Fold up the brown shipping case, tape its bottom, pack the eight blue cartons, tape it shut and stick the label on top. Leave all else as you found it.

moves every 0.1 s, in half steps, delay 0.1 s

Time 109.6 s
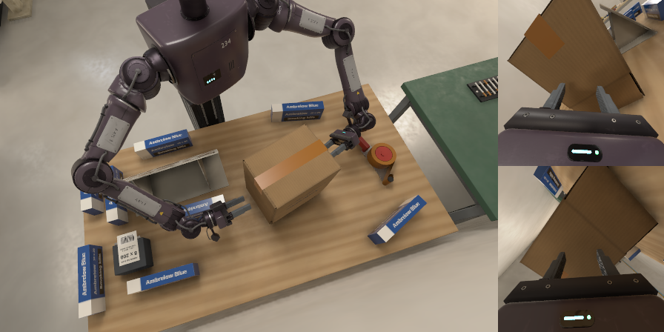C567 R492726309589509544463571560060e386658313 L569726355421510440463571560060e576665450

R515498510 L481500492
R532498521 L465500482
R538498526 L459498477
R535498523499500502500 L462500480
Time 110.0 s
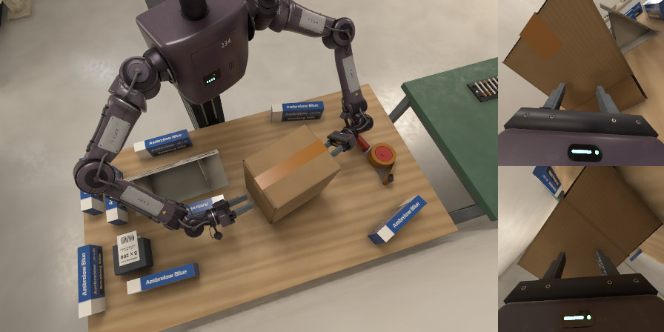C567 R496726311589509544463571560060e388659312 L565726353421510440463571560060e576664449

R526498519 L470498483
R519498515 L478498490
R514500511 L484498495
R513498513 L482498493
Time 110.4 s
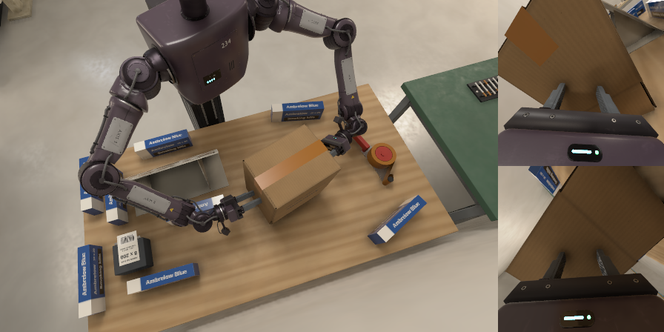C567 R502726314589510544463571560060e391659311 L559726350421510439463571560060e577664448

R514498514 L481498492
R516496515 L479496491
R516486515 L479486491
R516474515 L478472490
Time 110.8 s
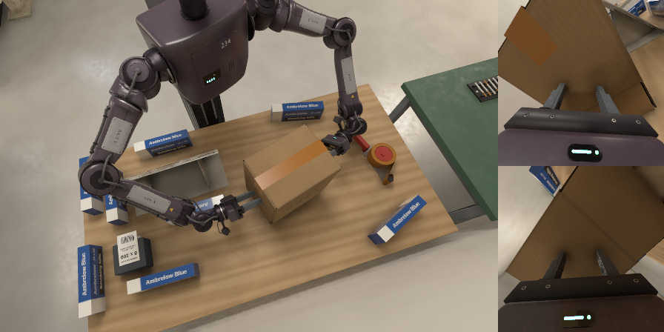C567 R502726314590511543463571560060e391659311 L559726350421510439463571560060e577663448

R516466515e505484494 L476466491
R515466517504498501500 L478468492503502503500
R517470514515496507500 L476470491514502511500
R520472511530494514500 L478474490525500520500
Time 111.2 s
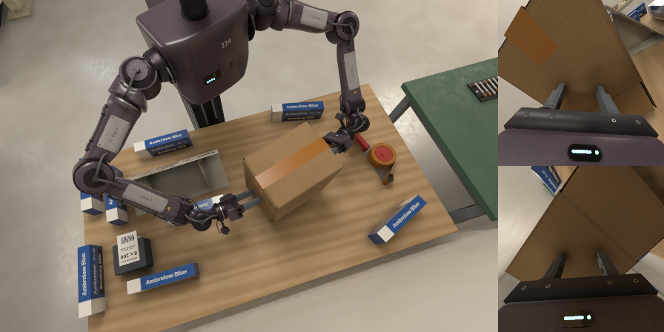C567 R502720314589511543462568562060e389656311 L559720350421511439462568562060e578659450

R522472508545492521500 L479476488537500530500
R523476506554492528500 L479476488548500539500
R523478506559492529500 L478480490550498543500
R523480506560492530500 L476484491550496543500
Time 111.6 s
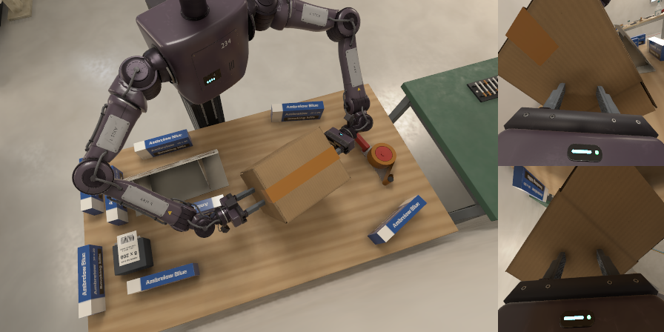C567 R504716312585511551448535578060e390655311 L559716349420511442448535578060e578658451

R522484508559494532500 L476486491550496546500
R524488509559496532500 L479486491550496546500
R524490509559496532500 L479490491549494545500
R522492510558496534500 L478494492549494545500
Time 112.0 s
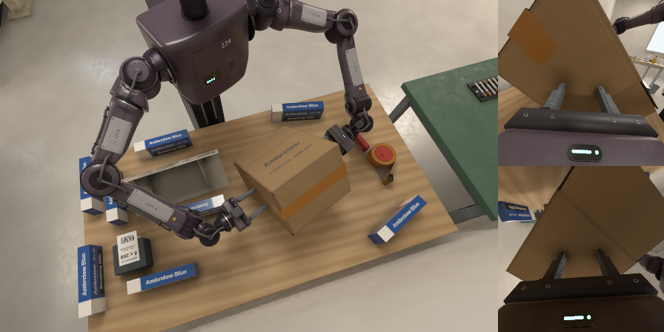C567 R505714310580506559442485580060e393659310 L559714349419506442441485580060e578660453

R521496512556498535500 L477498494550492546500
R520498513555498537500 L477498494550492546500
R520502513557498538500 L477502494549492545500e491524505
R520504513555500540500 L477504494548490546500e490522510
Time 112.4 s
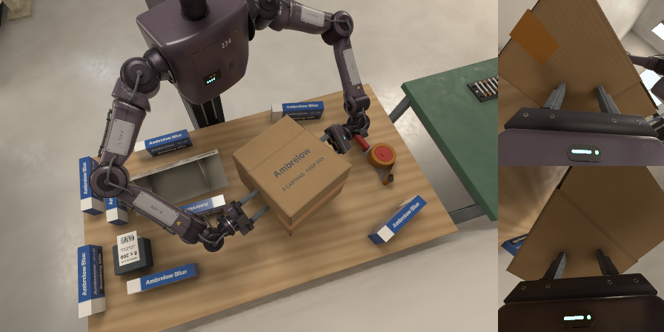C567 R507714308578501563451439562060e396664311 L559714350421501438451438561060e576665456

R517506514554500541500 L475506496548490546500
R516506515553500540500 L474508497549490545500
R517510517551500541500 L476508498549488545500
R516510518551502541500 L476510498548488546500
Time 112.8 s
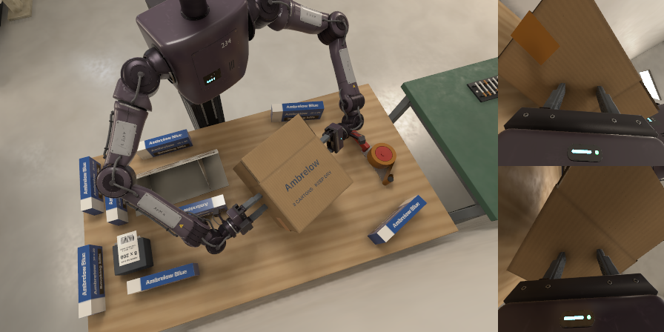C567 R507716307577499563475408530060e398668312 L558716351426499432474408529060e574668461

R515512517550502543500e512512502 L474514497549488547500
R513514518550500546500 L473514499550488546500
R515514520548500546500 L473516499549488545500
R514516521548500546500 L473516499549488545500
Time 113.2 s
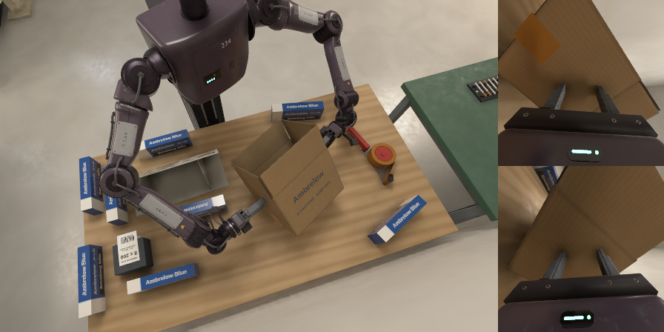C567 R508720307578501563508401492060e399670313 L556720353433501426507401492060e570672467

R512518520546500548500 L472518500550488546500e490508515
R512518520545500546500 L472518500549490545500e491508511
R512518520537498540500 L473518499541492538500e486520504
R512518520529498531500e536518500 L475520496532494531500e483528499
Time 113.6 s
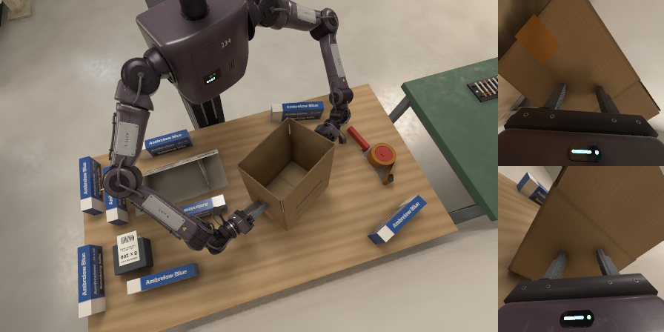C567 R507725307577508563541418460060e402671313 L554725355438507422541418460060e568674473

R514520521518498519500e535522505 L478520492519496518500e486528492
R514520521508498509500e530520504 L481522492509500508500e488526486
R513522518e532518505 L480522489e489528478
R513524518 L480522489e489528478
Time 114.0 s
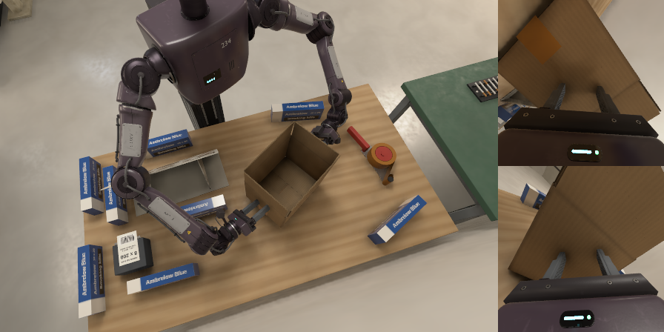C567 R507730307576511564551429452060e407673313 L554730356440510421551429452060e565678474

R512514520 L482514491e491522482
L481512492502500501500e493518487
Le493514489
L482510491
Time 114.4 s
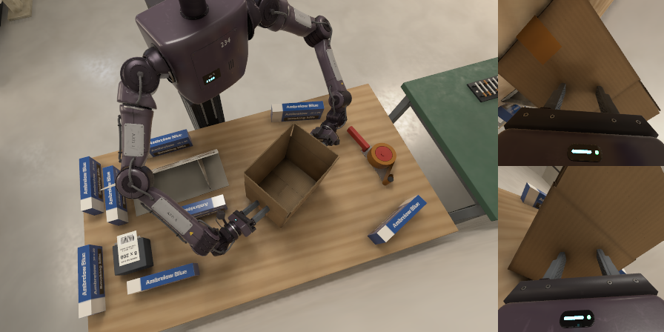C567 R507731307576510565551429452060e410674313 L554732356439509421552429452058e564681472

hold
hold
R504510511 L492508501
R493510499 L503508513
R477506481 L521504528
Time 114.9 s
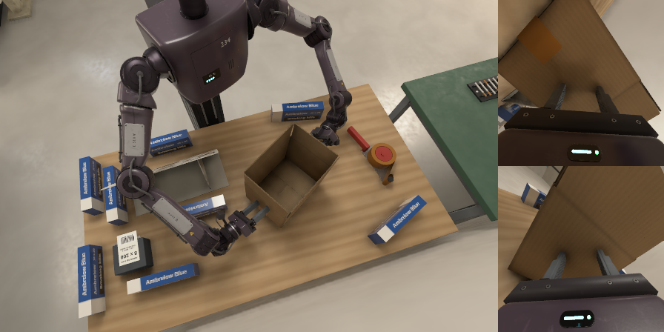C567 R507732307575510565551429452060e411674313 L553732356439509422551429451060e563681471

R460496463500502500500 L539498541
R457496461 L536498544
R465496470 L528498535
R481498482 L515498520
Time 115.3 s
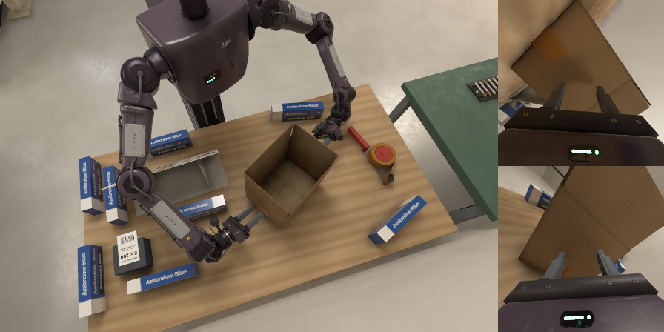C567 R501733301575510565551429451060e411672311 L560733364439510421551429451060e564678475

R494498495 L505498507
hold
hold
hold
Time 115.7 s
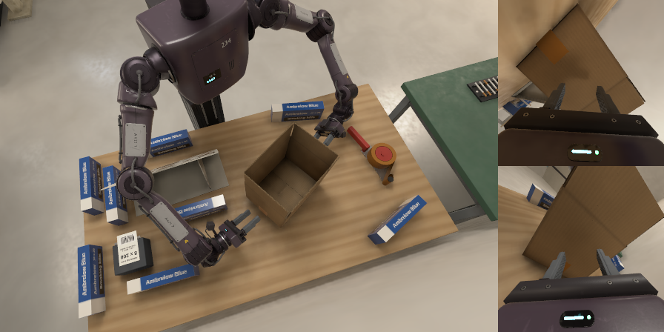C567 R499733298575510565551429451060e412671311 L562733366439510421551429451060e565677475

hold
hold
R497500503
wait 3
R497494500 L499494502
R497484500e506486499 L499484502e504486495
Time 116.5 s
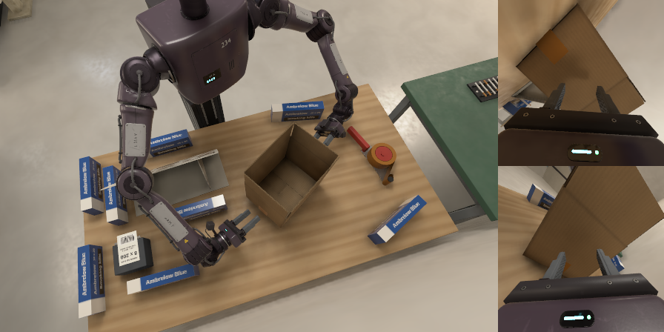C567 R498733299575510565551429451060e411671311 L562733366439510421551429451060e565677475

R499468502e506470499 L497470503e502470494
R497456503e506458499 L497456503e501460496
R497448503e503454500 L496448502e501456498
R497446503e501454498 L497446500e501456498
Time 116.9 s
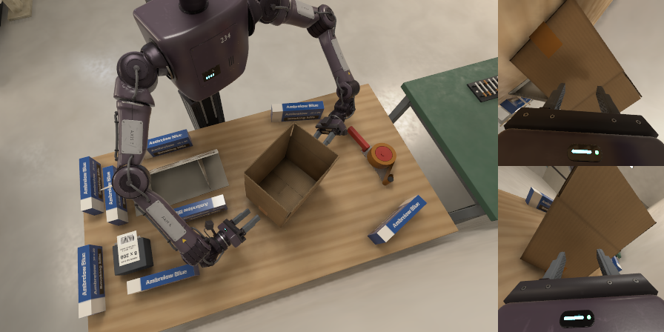C567 R498727298575510565551429451060e411665311 L562727366439510421551429451060e565671476

R497450503e504456498 L499450502e503458497
R499458502e508460499 L499458502e502460494
R499460502e510460500 L499460502e502462494
R497458503e508460499 L499458502e502462494
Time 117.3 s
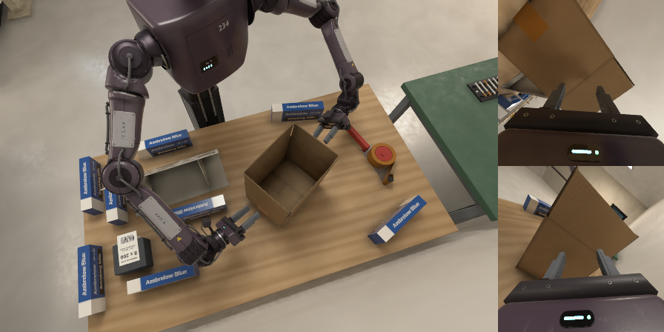C567 R498716298575510565551429451060e410655311 L562716366439510421551429451060e565661476

R497458503e508460499 L497458503e502462494
R497462503e511462499 L497462503e501464493
R499472502e517464501 L497470500e500466487
R499486502e516480500 L497484500
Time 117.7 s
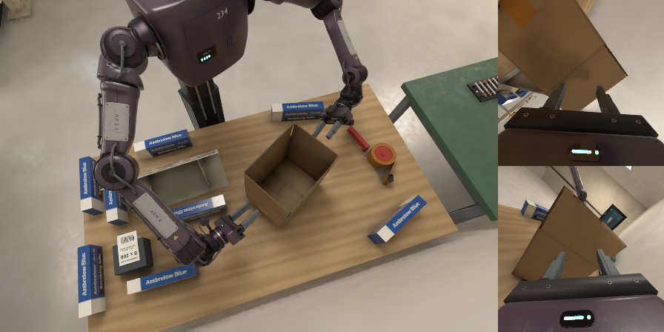C567 R498707298575510565551429451060e410646311 L562707366439510421551429451060e565652476

L499496502
hold
hold
hold
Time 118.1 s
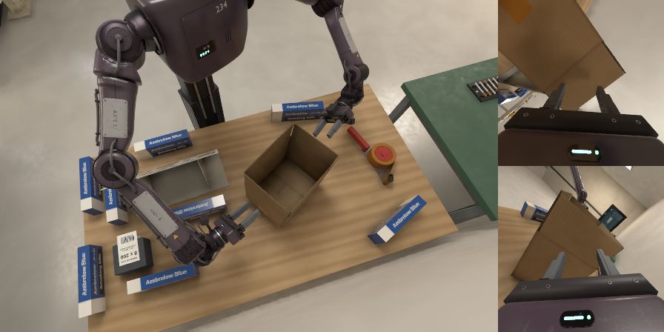C567 R498706298575510565551429451060e411644311 L562706366439510421551429451060e565650475

R475498490483494499510
R449502474463488498500
R423506456441482496500
R403510442426476497500
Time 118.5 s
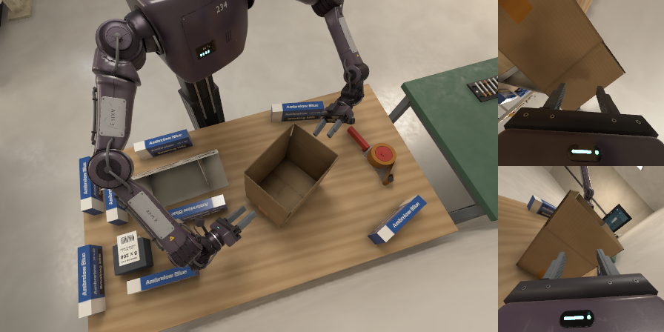C567 R493706295573519566553423464065e409639309 L562706366439510421551429451060e565650475

R389512431417472498500
R383512429412468498500
R382510426413460499500
R381510425417452505500e488440498
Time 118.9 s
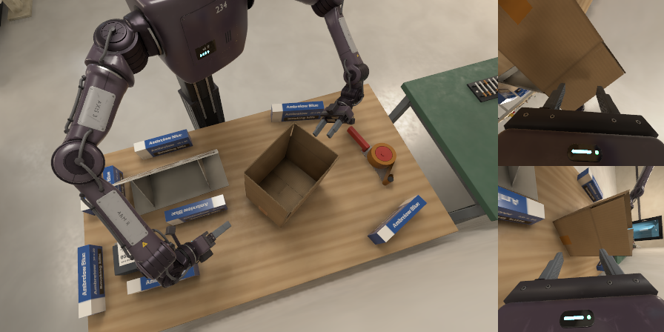C567 R470709281561556557551418525070e401620306 L562706366439510421551429451060e565650475

R379512423423442510500e504462495
R378514425432436517500e515480497
R379516423437430524500e519488495
R380518426443428529500e512500494 L499498502
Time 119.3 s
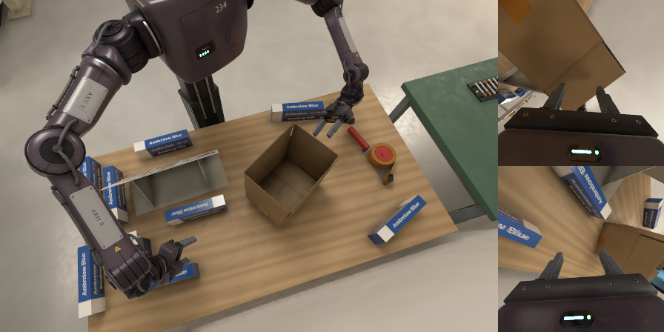C567 R444712264537586535531453583070e398611306 L562706366439510421551429451060e565650475

R387516430449432528500e497510500
R399514437457440525500e485514503
R424508454468454521500e482512506
R451504471477470515500e483510505
